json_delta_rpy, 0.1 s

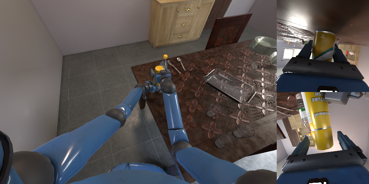R 740 -98 208, 95 17 -26, -17 98 0, 94. L 748 -106 41, 62 -62 -48, 71 71 0, 65. Camera 105 5 772, 61 4 -79, 7 -100 0

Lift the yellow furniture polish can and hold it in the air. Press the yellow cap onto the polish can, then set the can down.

{"left": {"grip": 0.83}}
